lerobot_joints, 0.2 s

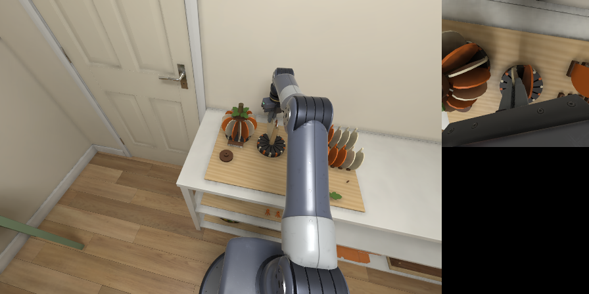R joints -7 71 30 0 79 163, 714 81 956, 0 0 -100, 42 -91 0, 3. Torso joints 570. Base. Camera 15 171 1588, 60 14 -79, 22 -97 0
{"j1.pos": -7.1, "j2.pos": 70.8, "j3.pos": 30.0, "j4.pos": 0.0, "j5.pos": 79.3, "j6.pos": 162.5, "grip.pos": 3, "t1.pos": 569.9, "forward.pos": 0.0, "left.pos": 0.0, "turn_left.pos": 0.0}

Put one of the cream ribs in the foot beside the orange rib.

{"j1.pos": -7.1, "j2.pos": 71.2, "j3.pos": 30.2, "j4.pos": 0.0, "j5.pos": 78.8, "j6.pos": 162.6, "grip.pos": 0, "t1.pos": 569.9, "forward.pos": 0.0, "left.pos": 0.0, "turn_left.pos": 0.0}
